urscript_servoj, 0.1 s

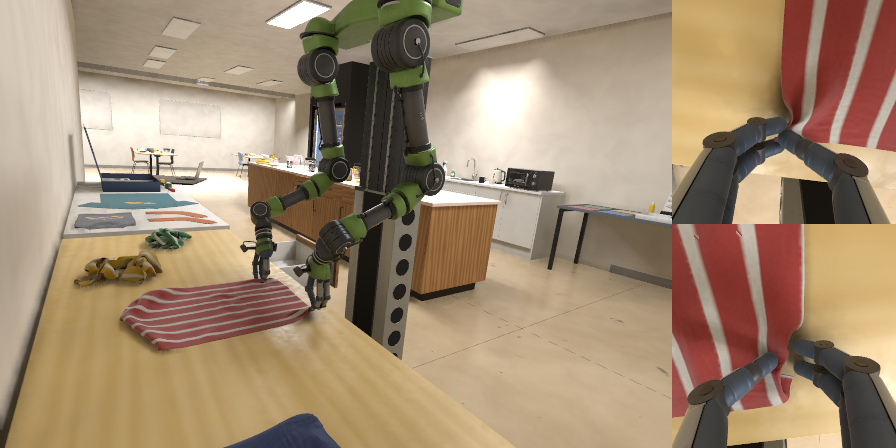R joints 4 -21 87 42 -70 71, 293 -169 816, 6 -3 -100, -4 -100 3, 15, tips 0 -15 143, 12 18 146, -12 16 146. L joints -1 -28 95 42 -68 75, 251 152 837, 5 3 -100, 3 -100 -3, 0, tips 0 3 140, 12 -6 144, -12 -6 144. Torso joints 837. Base. Camera 784 1033 1309, -54 -81 -21, -84 54 7
servoj([0.0645, -0.3658, 1.5153, 0.7269, -1.2175, 1.2418]) # right
rq_move(224) # right
set_thumb([0.000, -0.015, 0.143]) # right
set_index([0.012, 0.018, 0.146]) # right
set_middle([-0.012, 0.016, 0.146]) # right
servoj([-0.0256, -0.4882, 1.6576, 0.7305, -1.1901, 1.3150]) # left
rq_move(255) # left
set_thumb([0.000, 0.003, 0.140]) # left
set_index([0.012, -0.006, 0.144]) # left
set_middle([-0.012, -0.006, 0.144]) # left
set_torso([0.837])
set_base([0.000, 0.000, 0.0000])

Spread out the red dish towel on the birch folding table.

servoj([0.0549, -0.3623, 1.5043, 0.7289, -1.2075, 1.2444]) # right
rq_move(211) # right
set_thumb([0.000, -0.020, 0.146]) # right
set_index([0.012, 0.018, 0.147]) # right
set_middle([-0.012, 0.018, 0.147]) # right
servoj([-0.0256, -0.4878, 1.6585, 0.7301, -1.1915, 1.3163]) # left
set_thumb([0.000, -0.013, 0.131]) # left
set_index([0.012, 0.009, 0.137]) # left
set_middle([-0.012, 0.009, 0.137]) # left
set_base([0.000, 0.000, -0.0001])
